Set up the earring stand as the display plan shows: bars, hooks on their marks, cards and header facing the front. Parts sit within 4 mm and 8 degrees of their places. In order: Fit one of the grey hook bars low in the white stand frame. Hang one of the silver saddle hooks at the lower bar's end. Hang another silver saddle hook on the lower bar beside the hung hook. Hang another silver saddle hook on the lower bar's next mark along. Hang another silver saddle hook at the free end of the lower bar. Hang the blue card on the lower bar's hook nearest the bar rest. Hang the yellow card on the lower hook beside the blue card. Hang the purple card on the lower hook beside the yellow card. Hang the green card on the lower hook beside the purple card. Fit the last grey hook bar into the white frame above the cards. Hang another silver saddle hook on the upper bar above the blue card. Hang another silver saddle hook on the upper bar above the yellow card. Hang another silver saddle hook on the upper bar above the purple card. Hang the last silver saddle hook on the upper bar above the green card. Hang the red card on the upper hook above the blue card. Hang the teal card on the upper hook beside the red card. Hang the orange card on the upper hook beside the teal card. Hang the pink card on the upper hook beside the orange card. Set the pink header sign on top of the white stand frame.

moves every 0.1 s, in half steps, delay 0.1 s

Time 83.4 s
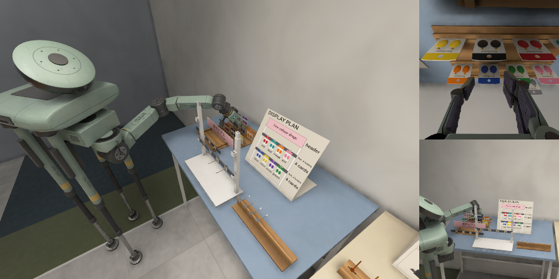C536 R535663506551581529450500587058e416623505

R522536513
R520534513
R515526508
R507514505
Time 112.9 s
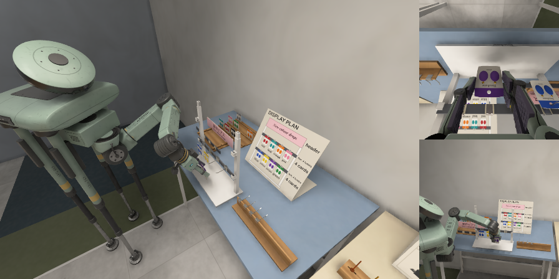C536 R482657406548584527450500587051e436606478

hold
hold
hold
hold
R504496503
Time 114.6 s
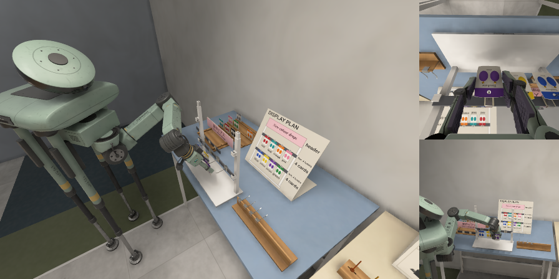C536 R486654408547584527450500587051e435606479

R509504505
R509502505
R509502505
R509500505
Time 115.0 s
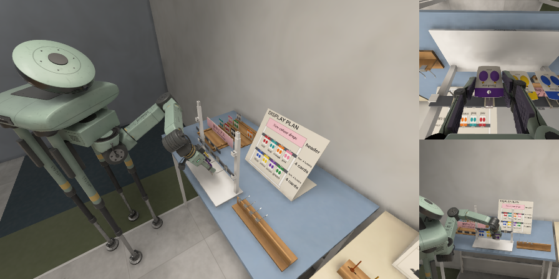C536 R488655409547584527450500587051e435606480

R511500508
R511500508
R511502506
R509502505
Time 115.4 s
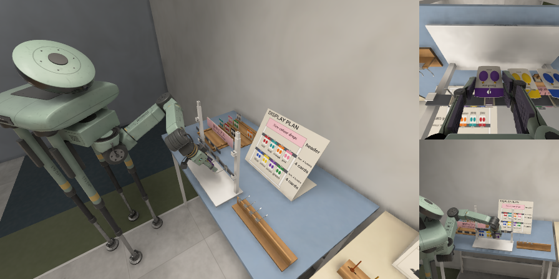C536 R490655411547584527450500587051e435607480

R507500505
hold
R502500500
hold
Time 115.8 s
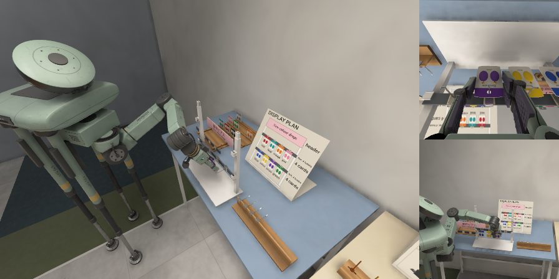C536 R492655411547584527450500587051e435607481

hold
R500500500500500500510
R500500500500500500506
hold
hold
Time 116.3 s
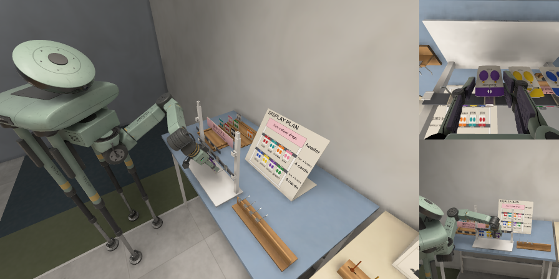C536 R492655411547584527450500587058e435607480

R496494497
R491484495
R483470490
R476456486
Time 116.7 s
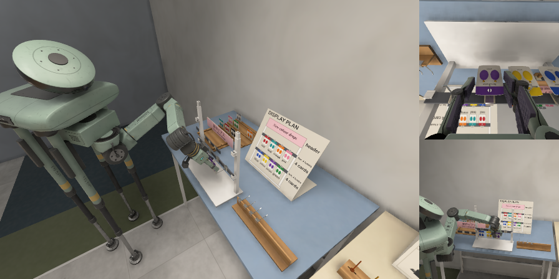C536 R491654411547584527450500587057e435606480

R473450488
R482454497
R497456518498500500503
R518454547494500501500
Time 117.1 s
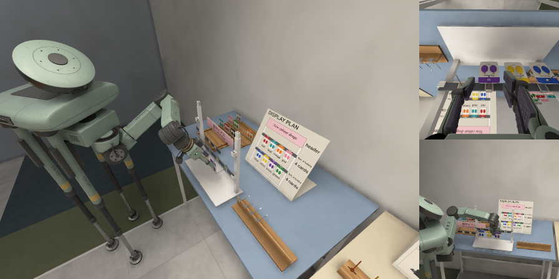C536 R486643409548584527450500587057e432601480

R534450572492500501500
R547452585490500501500e464520554
R552454590492500501500e469522548
R554456592492498501500
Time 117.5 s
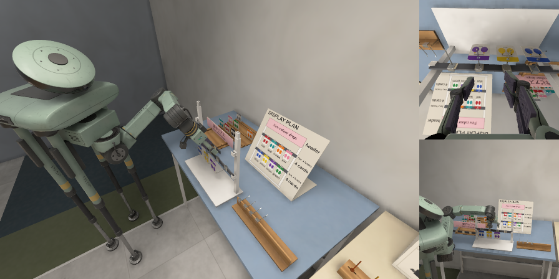C536 R493634424547585522450505587060e425604490

R552456590494496501500
R554456592494494501500
R554460592496494501500
R553466596496492501500
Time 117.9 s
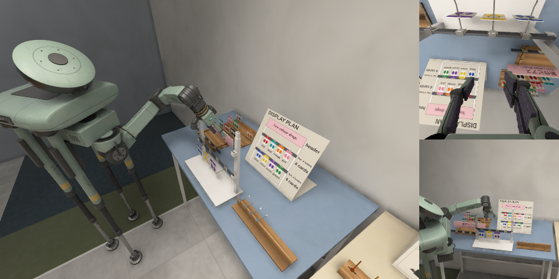C536 R504625442545587518448509585060e421605494

R551476600498492500500
R548488602500494500500
R546504605
R540518603504498499500
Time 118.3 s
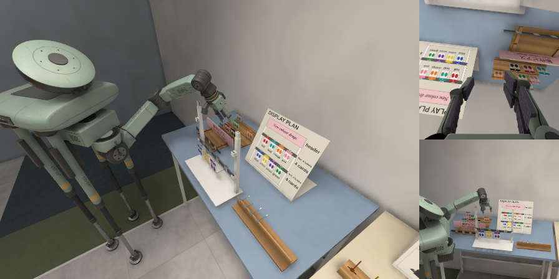C536 R513620461543588519444510582060e420606495

R534530606e489530523
R526538601507500497500e486536526
R520548602509502495500
R512556599509504495500
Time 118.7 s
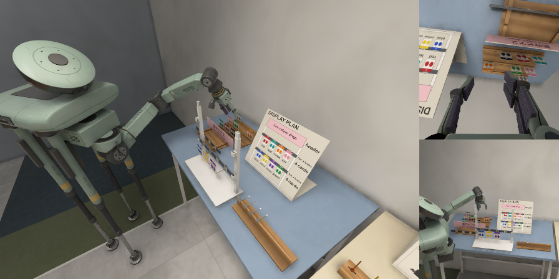C536 R520626482543588521444508582060e418611499

R505562596509504495500
R499566591511506495500
R498570587511506493500
R496578584511506493500
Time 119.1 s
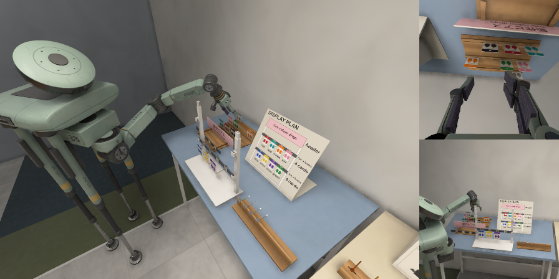C536 R522638502547585525447504585060e412619507

R504582575509506495500
R513582562507504497500
R522574547504502499500
R520552527
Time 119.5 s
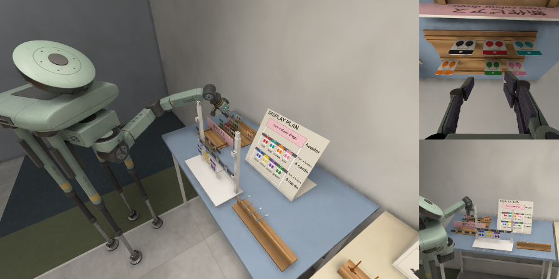C536 R523657519551581529450500587060e406631513

R514530512
R508510503
hold
hold
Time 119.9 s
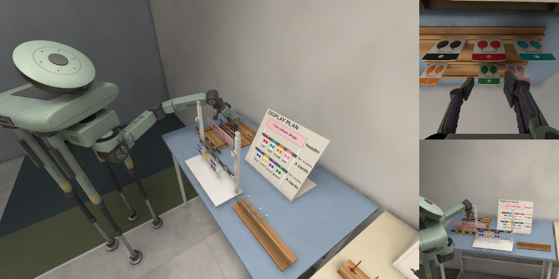C536 R526662522551581529451500587060e407633512

hold
hold
R506510503500500498500
R511520506
R519532511e513524496
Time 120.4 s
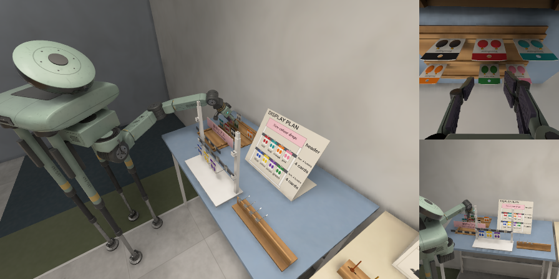C536 R527664522551581529450500587060e408634512

R522536513
R522532513
R517524508
R508512503
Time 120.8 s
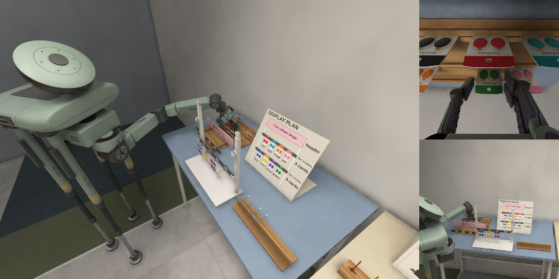C536 R531670524551581529451500587060e411638511

hold
R500500500
R500500502500500500485
hold
R500500500
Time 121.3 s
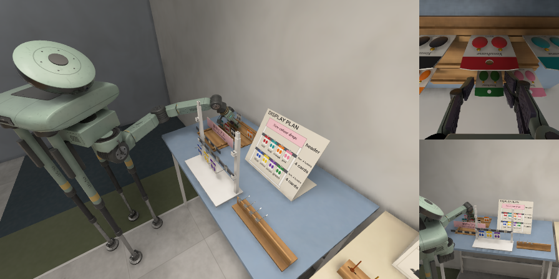C536 R531671525551581529451500587060e411638511

hold
hold
hold
hold
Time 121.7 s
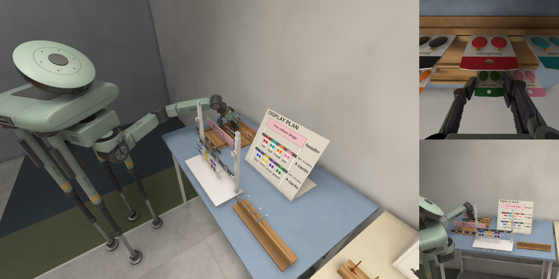C536 R531671525551581529451500587051e411638511

hold
R500486500
R498470500
R496444497
R495426495
R486420488
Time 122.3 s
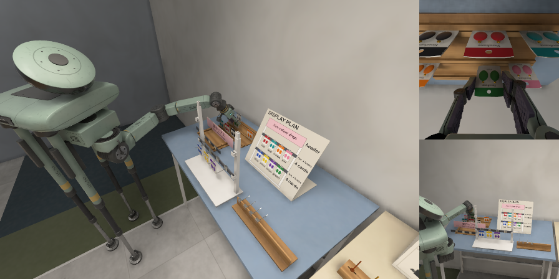C536 R531663524552581529451500587051e411633510

R471424476502500502500
R449438459501500504500
R429448444e459472516
R416464434499500506500e447482521
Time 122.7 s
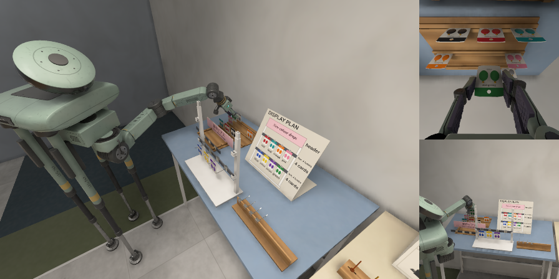C536 R523649518550581530451499587051e405625512

R412480433499502508500e447484519
R409492433499502510500e447486517
R404498436499502510500e449490515
R402506438501502510500
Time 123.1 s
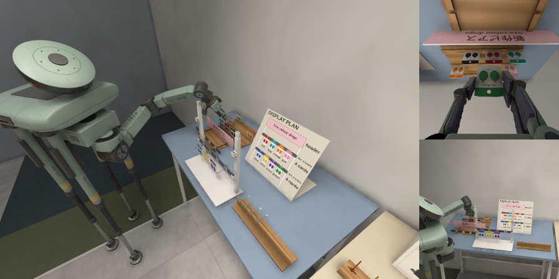C536 R505644504548583529451497587051e394623516

R403512442499502510500
R403520444499502510500
R403524442498502512500
R404528438498504512500
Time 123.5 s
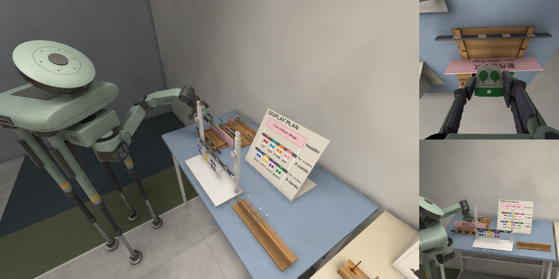C536 R486647492544585529453494588051e383622518

R408530435498504512500
R415532429499504510500
R422534420497502508500e477472495
R438534410497502508500e497460490
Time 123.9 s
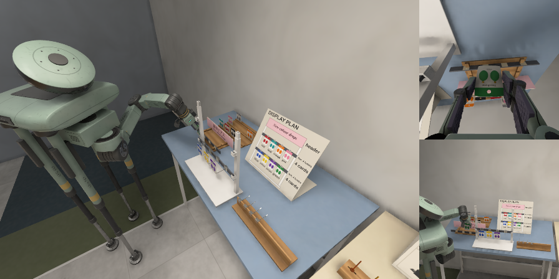C536 R469652481539588528455491589051e378622519

R451532402497502508500e526464488
R469530393495504505500e557472482
R483524389495502503500
R496518384494500501500e604478464
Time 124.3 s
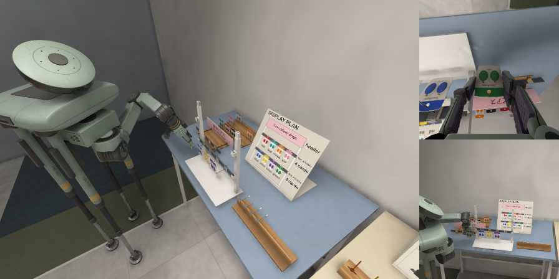C536 R459658462537589527457491590051e382615516

R508514386e613482457
R520510388496500497500
R528506387497500495500
R535500392497498493500e602472423
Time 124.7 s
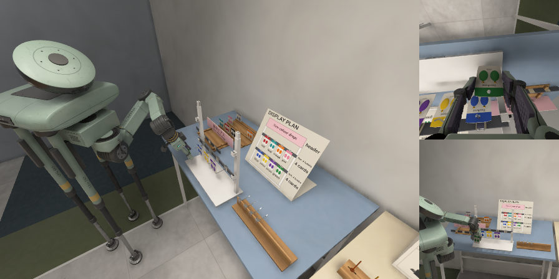C536 R461661435537590525457493590051e410606503

R541496395497498493500e603488418
R547494394497498492500e595488410
R551492398499496490500e590500410
R556488401499496490500e586514407
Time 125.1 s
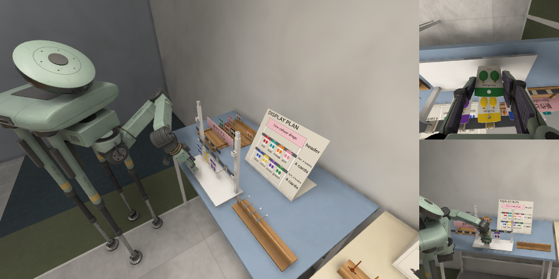C536 R470661414540588525454496589051e430604485

R560488405499496490500e572512407
R561486410499496490500
R560486420500496488500
R548488446
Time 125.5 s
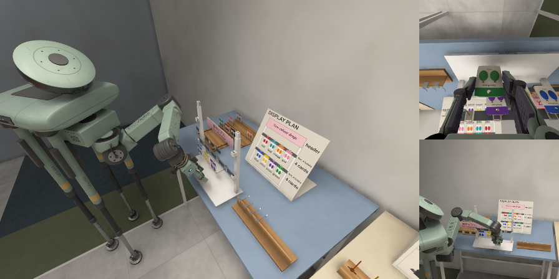C536 R480658397544586527451498587051e440605470

R538494475501500494500
R533496499
R527498510
R517500510
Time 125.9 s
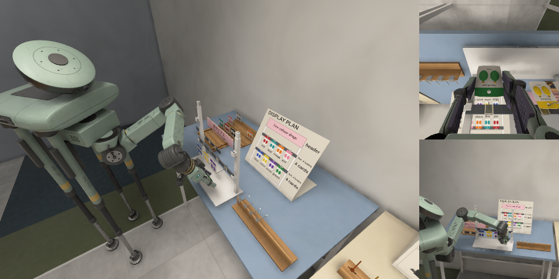C536 R489657390547584527450500587051e443604462

hold
hold
R500500500
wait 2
R502498500
R504496503
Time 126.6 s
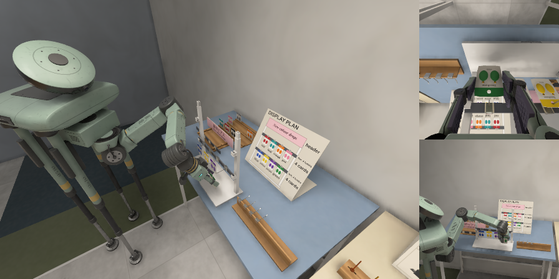C536 R491657391548584527450500587051e443604462

R506494503
R508492503
R508492503
R505492505
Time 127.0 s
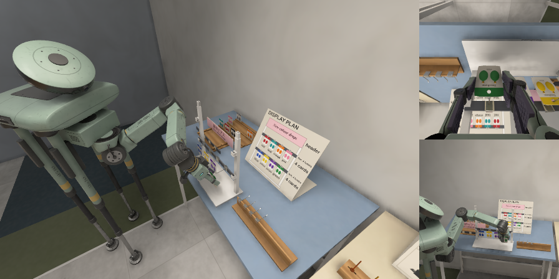C536 R492655391547584527450500587051e443604463

R505494505
R506492503
R508494503
R509496505
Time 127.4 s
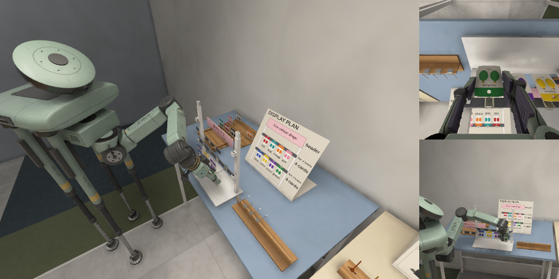C536 R493654392548584527450500587051e443603463

R509502505
R509504505
R509506505
R509504505
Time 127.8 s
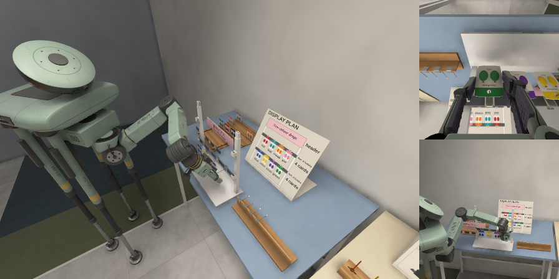C536 R495654393547584527450500587051e443604464

R511504506
R511502506
R509502505
R509500507
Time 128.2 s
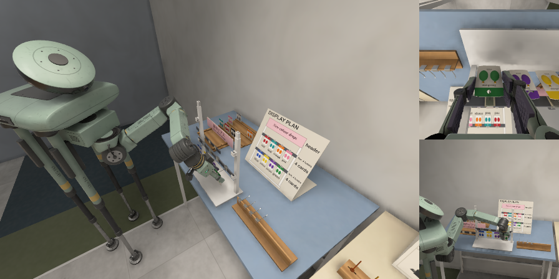C536 R497655394547584527450500587051e443604464

R511500508
R511500506
R511500506
R509500505
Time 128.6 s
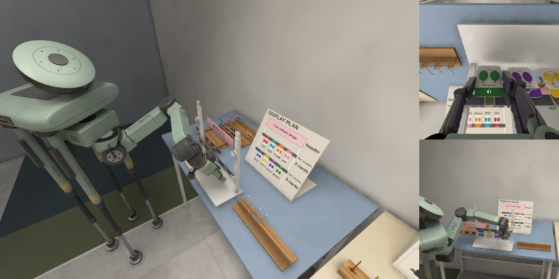C536 R499655395547584527450500587051e443605465

hold
R502500500
hold
hold
R500500500498500500510
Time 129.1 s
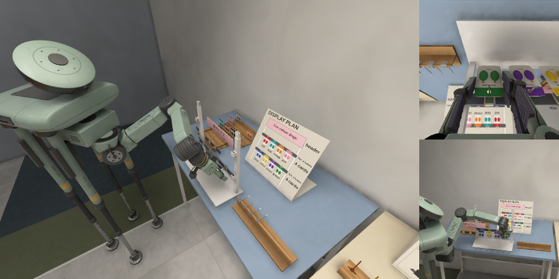C536 R501655396547584527450500587051e443605465

R500500500498500500506
R500500500500500500500
hold
R498494498
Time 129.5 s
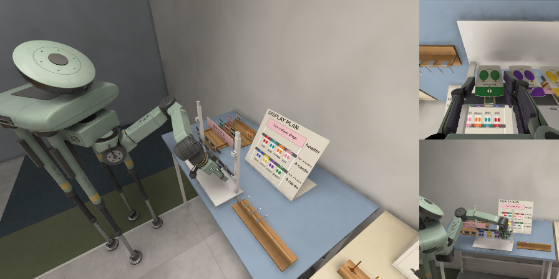C536 R501655396548584527450500587057e443605465

R491484495
R483470490
R476458486
R473456488
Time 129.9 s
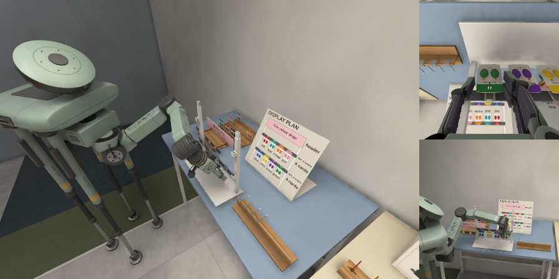C536 R498651395548584527450500587057e442602464

R474464498498498500500
R475474519494494501500
R467476548486486502500e476504553
R458476571479480503460
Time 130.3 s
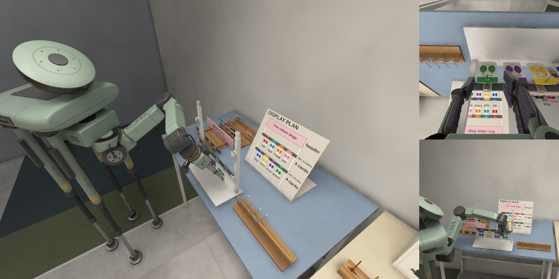C536 R493644396547585526448503585057e438600469

R449478588477476505460
R446482595475474505460
R444484599475470505464
R442488599475468507500
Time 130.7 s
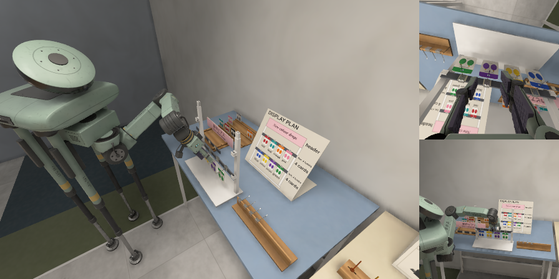C536 R484640411542589519436514576042e430602484

R440494599475466507500
R442500599475464507500
R446506599475464507500e394524576
R450512600475462509500e385522569
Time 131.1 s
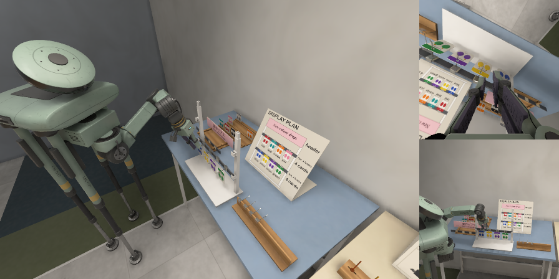C536 R470638434535593511419525553014e408611506

R455518605475458509500e378520560
R465522604473458508500e384524546
R479528608474458511500e398532538
R493532610474458511500
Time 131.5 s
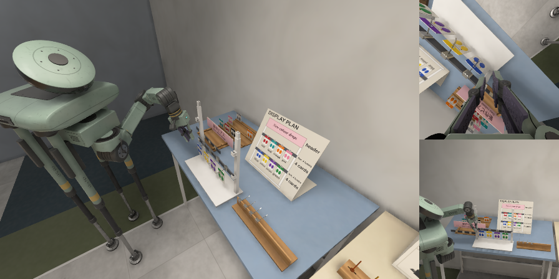C536 R462642455529596502407527523014e384616516

R509536608476458513500
R522540602476456515500
R537540596478456515500
R550544592479454517500
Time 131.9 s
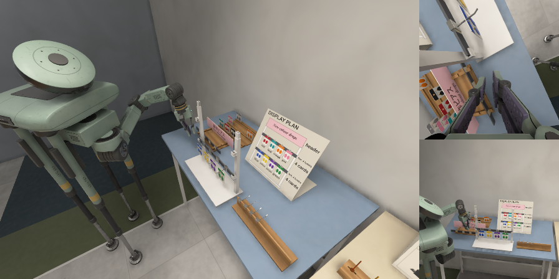C536 R463648474522597492402521493014e378623519

R561544581481454520500
R561546567485458518500
R552546548490466515500
R536546531495478509500
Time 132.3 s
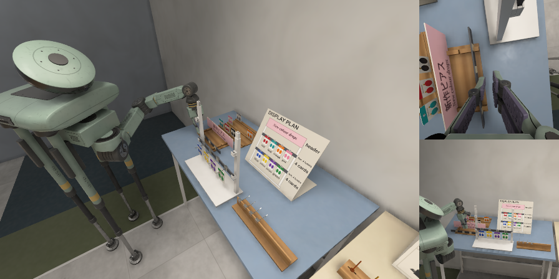C536 R474657491512598483408505461014e384627519

R518540513497490504500
R506528503
hold
R502502498502500498500
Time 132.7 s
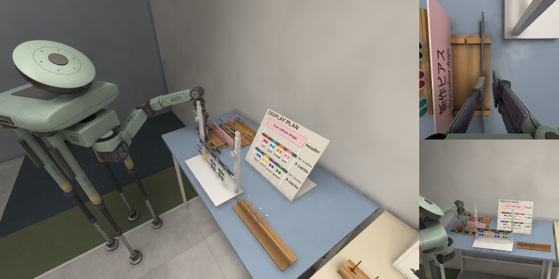C536 R479666495509598481412499452014e387631519

hold
hold
hold
R507510505
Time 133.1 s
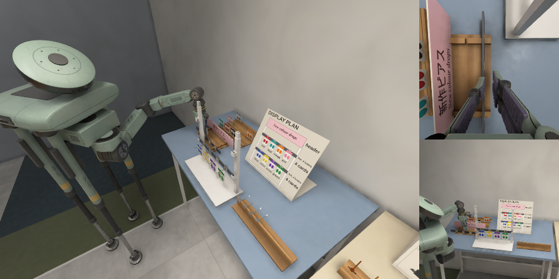C536 R479666495510598482413500452014e387631519

R517522508
R519538509
R517548506
R510546503
